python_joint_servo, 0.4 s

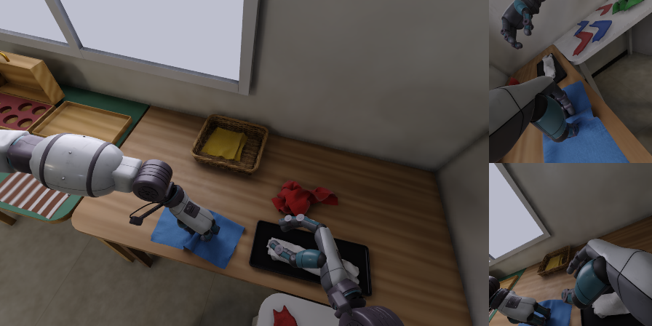R joints 107 77 -96 117 105 -11 42, 675 -218 200, 3 86 -52, 100 -3 0, 37, tips 21 29 153, 30 87 154, 6 86 154. L joints 103 43 -96 109 84 -43 -19, 626 10 21, 0 1 -100, -16 99 1, 21, tips 22 -35 154, 29 -77 154, 6 -75 154. Torso joints 409. Base. Camera 441 -191 777, 54 22 -81, 46 -89 7
right.servo_j([1.864, 1.351, -1.673, 2.050, 1.840, -0.189, 0.730])
right.gripper.move(0.037)
right.move_thumb(0.021, 0.029, 0.153)
right.move_index(0.030, 0.087, 0.154)
right.move_middle(0.006, 0.086, 0.154)
left.servo_j([1.802, 0.751, -1.668, 1.896, 1.474, -0.753, -0.327])
left.gripper.move(0.021)
left.move_thumb(0.022, -0.035, 0.154)
left.move_index(0.029, -0.077, 0.154)
left.move_middle(0.006, -0.075, 0.154)
torso.move(0.409)
base.move(0.000, 0.000, 0.000)

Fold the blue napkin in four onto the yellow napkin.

right.servo_j([1.863, 1.350, -1.673, 2.048, 1.842, -0.190, 0.728])
right.move_thumb(0.022, 0.029, 0.153)
right.move_middle(0.006, 0.087, 0.154)
left.servo_j([1.798, 0.750, -1.670, 1.893, 1.473, -0.749, -0.330])
left.gripper.move(0.005)
left.move_thumb(0.021, -0.044, 0.153)
left.move_index(0.029, -0.069, 0.155)
left.move_middle(0.006, -0.067, 0.155)
